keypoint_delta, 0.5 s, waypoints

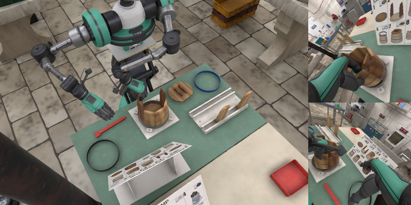R -290 988 608, 9 99 14, 84 0 -55, 96, tips 15 -12 123, 21 106 124, 4 106 125, -13 107 122, -28 104 102. L -124 1099 745, -1 100 1, -98 -1 20, 9, tips 15 -35 124, 23 -59 125, 7 -59 125, -10 -43 56, -22 -42 51. Base. Camera 1287, -3 84 54, 100 3 0

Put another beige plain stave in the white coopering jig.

R500500500t500500500 L500512500509499498491499501t501488496i499507498m499505497r500500500l501500501 B500500500
